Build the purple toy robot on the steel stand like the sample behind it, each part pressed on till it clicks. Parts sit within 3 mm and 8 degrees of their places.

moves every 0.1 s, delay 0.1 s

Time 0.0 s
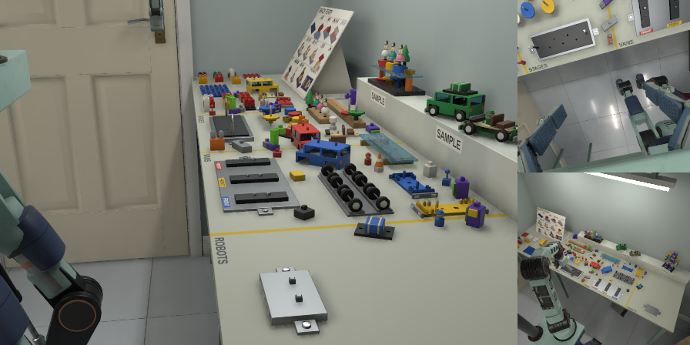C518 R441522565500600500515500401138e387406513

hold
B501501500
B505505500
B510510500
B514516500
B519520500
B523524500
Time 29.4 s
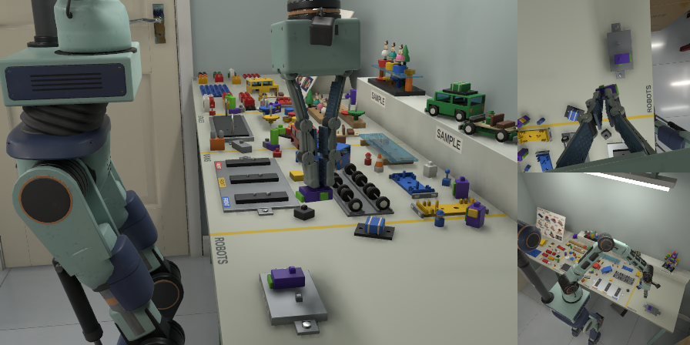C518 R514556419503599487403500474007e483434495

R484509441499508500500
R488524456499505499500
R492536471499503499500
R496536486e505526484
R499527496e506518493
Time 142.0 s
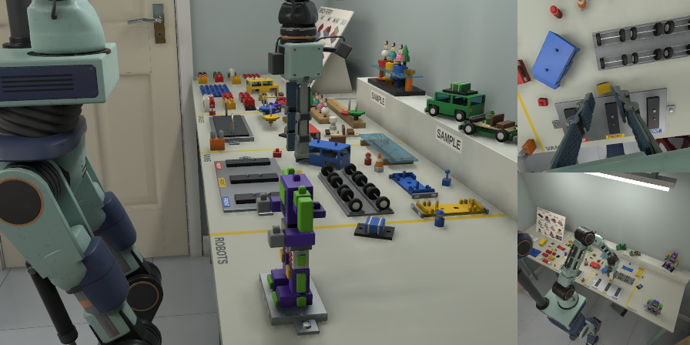C518 R513570505500600500525500403039e468426521

R500520499
R500520500
R500516500500501500500
R500512500
hold
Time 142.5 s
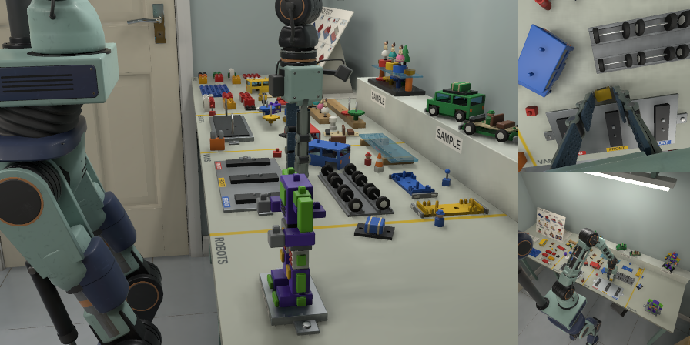C518 R513580505499600500524500403039e474432519

R500501500
hold
R500500500500500500479
hold
hold
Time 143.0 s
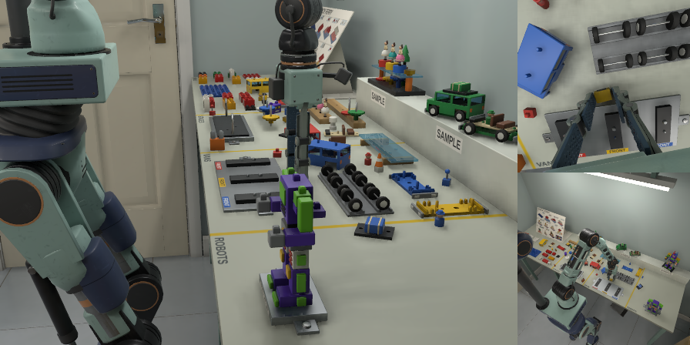C518 R513580505499600500524500403031e475433519

hold
hold
hold
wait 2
R501484500
R500467498500501500500
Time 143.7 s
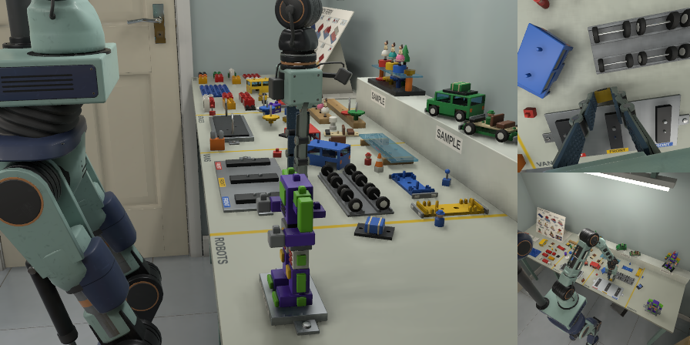C518 R513580505499600500524500403029e475433519

R498453490500506500500e473473507
R498449479500514500500e471474505
R497459466500528500500
R496473455500541501500
R497483452500547501500
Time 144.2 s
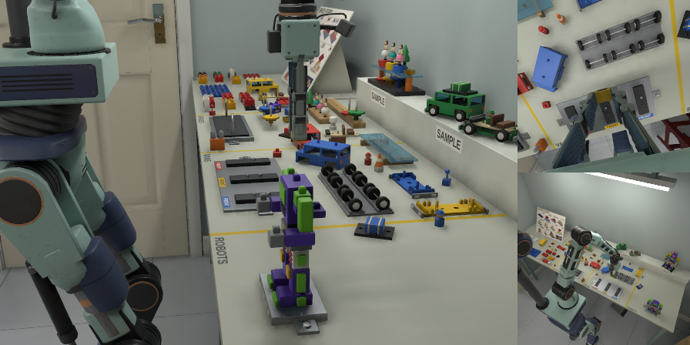C518 R512558496500600500501500400029e462420521

R496488453500548500500
R496489455499548500500
R496488455499548500500
R496489457499548500500
R496489456500548500500
